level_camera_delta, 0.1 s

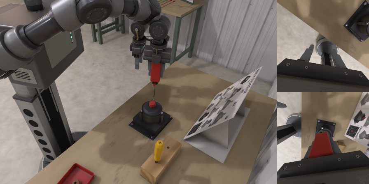R 86 507 726, 0 100 0, 97 0 -23, 42. L 12 583 924, -1 100 0, -26 0 -97, 59. Base. Camera 1616, 1 65 76, 100 -2 0

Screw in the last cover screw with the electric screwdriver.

R513492477500502500490 L500501500 B500500500
